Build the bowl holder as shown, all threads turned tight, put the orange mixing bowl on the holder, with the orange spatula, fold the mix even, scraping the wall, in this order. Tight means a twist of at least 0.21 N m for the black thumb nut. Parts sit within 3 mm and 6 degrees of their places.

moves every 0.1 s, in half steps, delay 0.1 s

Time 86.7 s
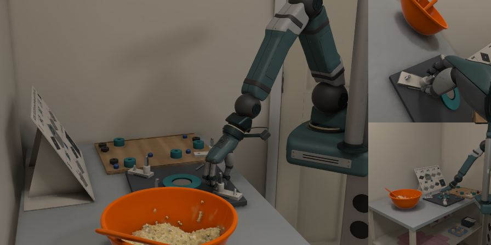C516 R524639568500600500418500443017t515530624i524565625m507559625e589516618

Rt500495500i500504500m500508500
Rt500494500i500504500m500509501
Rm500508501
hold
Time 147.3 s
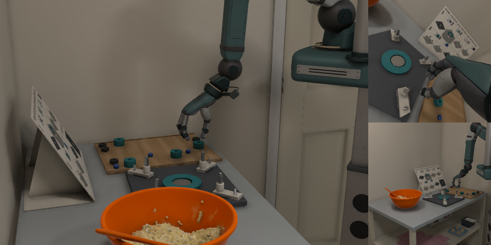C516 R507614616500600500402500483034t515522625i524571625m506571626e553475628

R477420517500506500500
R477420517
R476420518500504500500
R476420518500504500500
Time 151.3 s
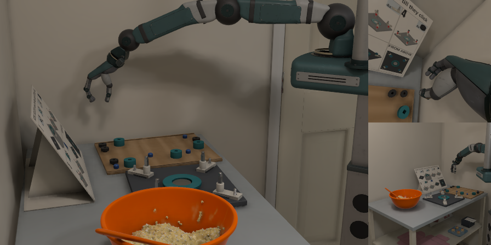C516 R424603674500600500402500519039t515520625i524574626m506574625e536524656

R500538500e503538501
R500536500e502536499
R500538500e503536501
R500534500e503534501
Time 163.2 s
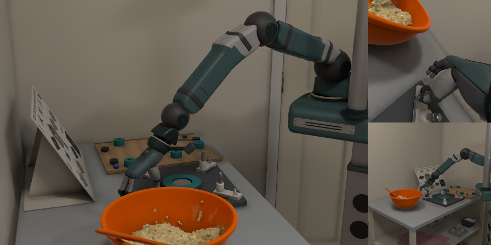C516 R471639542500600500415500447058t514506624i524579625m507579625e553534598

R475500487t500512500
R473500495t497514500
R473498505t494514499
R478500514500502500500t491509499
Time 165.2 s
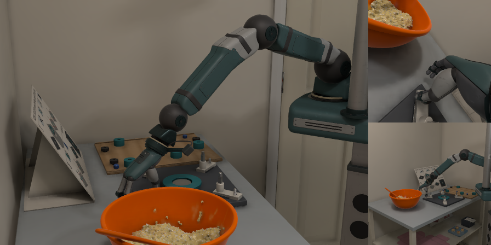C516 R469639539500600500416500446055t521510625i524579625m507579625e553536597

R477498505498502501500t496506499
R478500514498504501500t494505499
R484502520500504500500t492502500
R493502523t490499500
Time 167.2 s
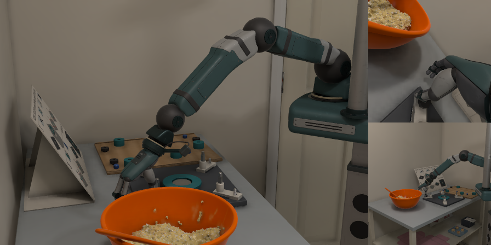C516 R467639539500600500415500447050t523515624i524579625m507579625e551539597

R484502520500504500500t492504500
R492500524500504500500t492500500
R497500525t492496501
R506502525t493493501
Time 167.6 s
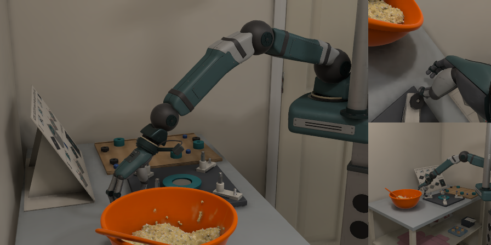C516 R463639542500600500414500449041t518524623i524579625m507579625e551539598

R515502521500502500500t495491501
R520500513500500500500t499491500
R526500507t501490500
R525500499500498500500t504490501
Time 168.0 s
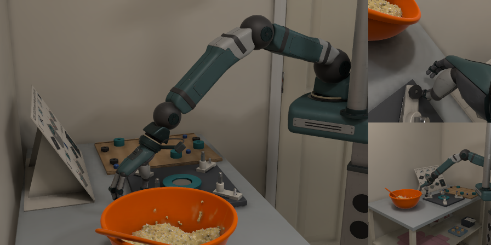C516 R465639546500600500413500450044t510520624i524579625m507579625e551536600

R522500491500498500500t506492501
R514500492500498500500t508495501
Rt509499500
Rt508502500
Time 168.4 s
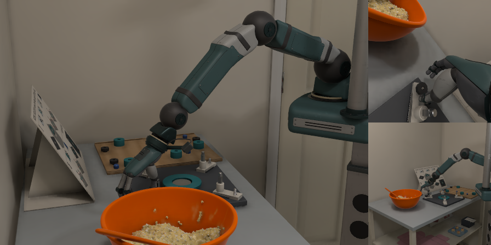C516 R470639545500600500414500449056t510508624i524579625m507579625e553533600

Rt507504500
Rt505506500
Rt504507500
Rt504509500
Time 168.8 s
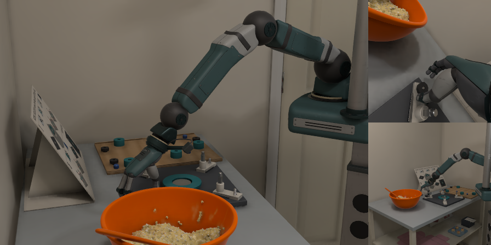C516 R470639545500600500414500448057t516507624i524579625m507579625e553533600

R501498497t503510500
R503498489500498500500t503510500
R503498479t503511500
R499498475500498500500t502512500
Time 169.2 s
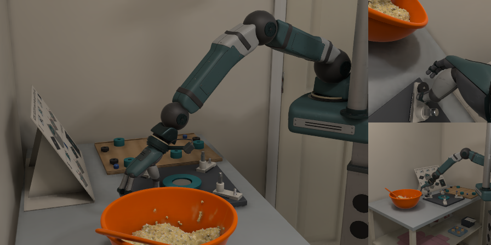C516 R471639545500600500415500448055t516509624i524579625m507579625e553533599

R491498475498498501500t502513500
R485498479t499513499
R479498485
R474498493t495508499
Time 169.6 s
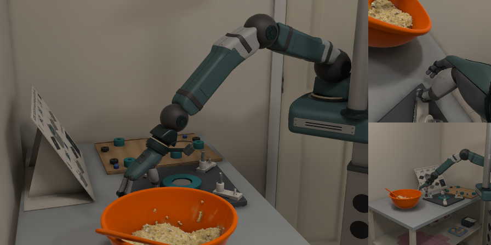C516 R470639540500600500415500447049t521515625i524579625m507579625e553536597

R473498503500502500500t494504499
R479500511t494500500
R485500517500504500500t495497500
R489500521t497495501
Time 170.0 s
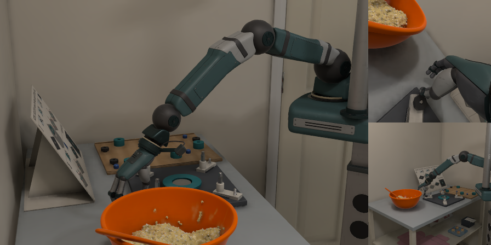C516 R465639540500600500415500448041t516524624i524579625m507579625e551539598

R496500524500504500500t498493501
R505500523t499492501
R513500520t500491500
R521502515t500489500
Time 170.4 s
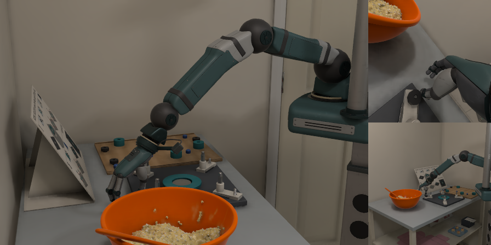C516 R463639544500600500413500450042t513522624i524579625m507579625e550538599

R527500509t502488500
R528500499500498500500t504489501
R524500490500496500500t506492501
R519500481t507496501
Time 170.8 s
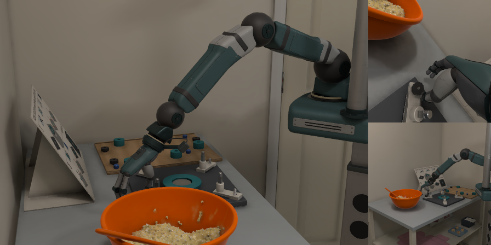C516 R468639547500600500414500449052t510512624i524579625m507579625e552534600

R512500478500496500500t507500500
R504500476t507503500
R496498474498498501500t505506500
R488498477t503507500
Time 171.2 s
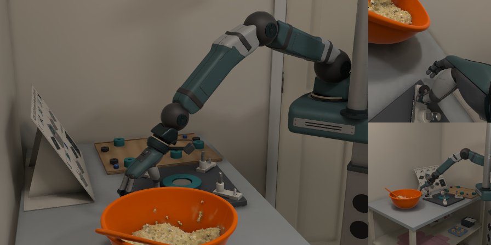C516 R471639543500600500415500447058t516506624i524579625m507579625e553534598

R482498483t501509500
R477500493t499511500
R475500501500502500500t497511500
R475498509t494510500
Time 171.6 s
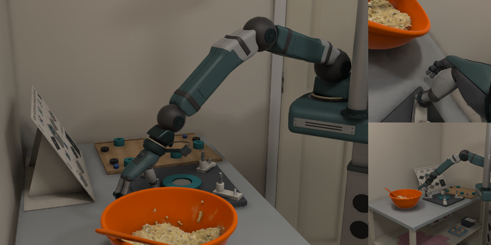C516 R468639539500600500415500447055t522510624i524579625m507579625e552538597

R479500515500502500500
R487500525500504500500t490503500
R495500527t490499500
R506500525t491496500
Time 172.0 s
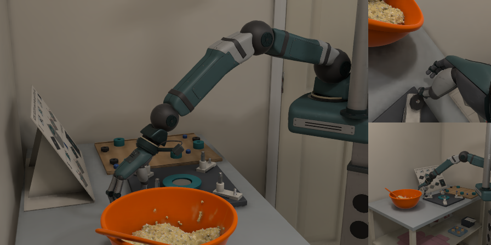C516 R463639542500600500414500449042t519522624i524579625m507579625e551539598

R513502520500500500500t494493500
R518500514t497493500
R521500511t500492500
R515500505t502493500
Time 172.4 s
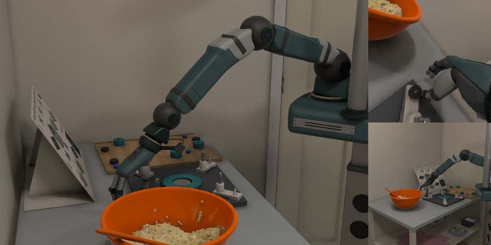C516 R465639546500600500413500450045t510519624i524579625m507579625e551536600

Rt504493500
R502498499500500500500t506495501
Rt507498501
Rt507499501
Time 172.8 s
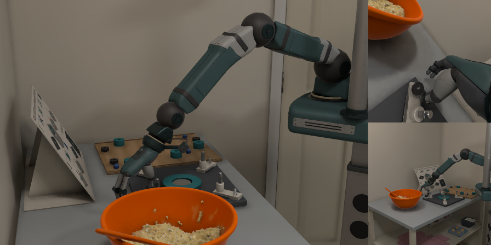C516 R467639547500600500413500450053t510512624i524579625m507579625e552534600

Rt507501500
Rt507502500
Rt508503500
Rt508504500
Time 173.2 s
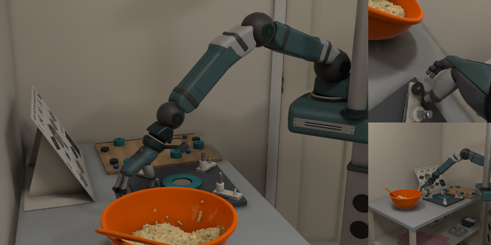C516 R467639547500600500414500450054t512510624i524579625m507579625e552534600

R507500500t509504500
R512500500500500500500t509505500
R514498496t509505501
R513498490500498500500t509506500
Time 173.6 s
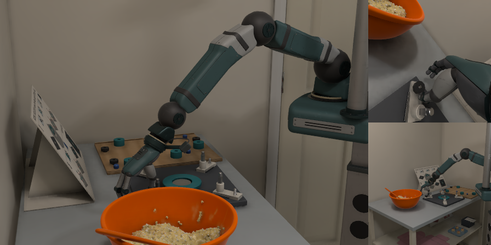C516 R469639547500600500414500449053t514511624i524579625m507579625e552533600

R509500487t507507500
R506500487500498500500
R503498486t503508500
R502498485498498501500t501508500
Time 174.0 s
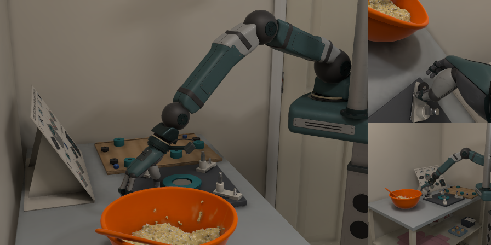C516 R471639544500600500415500447053t520512625i524579625m507579625e553533599

R499498484t499508500
R497500483500498500500t498507500
R492500484t497506499
R490500485t496505499
